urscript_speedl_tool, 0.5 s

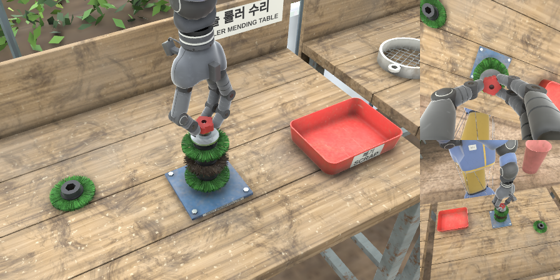R -36 558 677, 1 100 1, 72 -1 70, 22, tips 0 -22 175, 15 22 177, -15 22 177. Base. Camera 746, -3 67 74, 100 4 0

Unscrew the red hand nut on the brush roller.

speedl(in_tool([-0.002, 0.001, 0.001, 0.00, 0.01, -1.81]), a=5)
rq_move(244)
set_thumb([0.000, 0.000, 0.000])
set_index([0.000, -0.002, -0.002])
set_middle([0.000, -0.002, -0.002])
set_base([0.000, 0.000, 0.000])
